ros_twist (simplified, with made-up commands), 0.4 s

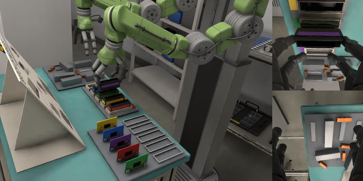R 451 -334 97, 0 0 -100, 0 100 0, 126, tips 18 -74 147, 18 74 147, -18 74 147, -18 -74 147. L 488 -25 87, -1 -24 -97, 100 -1 -1, 78, tips 18 48 147, 18 -46 147, -18 -30 146, -18 28 145. Base. Camera 890 718 542, -51 -70 -51, -84 54 10

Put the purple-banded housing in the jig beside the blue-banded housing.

right_twist: {linear: {x: 0.000, y: -0.002, z: -0.001}, angular: {x: 0.00, y: 0.00, z: 0.00}}
right_gripper: {position: 0.126}
right_thumb: {thumb_x: 0.000, thumb_y: 0.000, thumb_z: 0.000}
right_index: {index_x: 0.000, index_y: 0.000, index_z: 0.000}
right_middle: {middle_x: 0.000, middle_y: 0.000, middle_z: 0.000}
right_ring: {ring_x: 0.000, ring_y: 0.000, ring_z: 0.000}
left_twist: {linear: {x: 0.009, y: -0.195, z: -0.024}, angular: {x: 0.00, y: 0.00, z: 0.01}}
left_gripper: {position: 0.064}
left_thumb: {thumb_x: 0.000, thumb_y: 0.011, thumb_z: 0.000}
left_index: {index_x: 0.000, index_y: -0.014, index_z: 0.002}
left_middle: {middle_x: 0.000, middle_y: -0.011, middle_z: 0.000}
left_ring: {ring_x: 0.000, ring_y: 0.014, ring_z: 0.001}
cmd_vel: {linear: {x: 0.000, y: 0.000}, angular: {z: 0.000}}
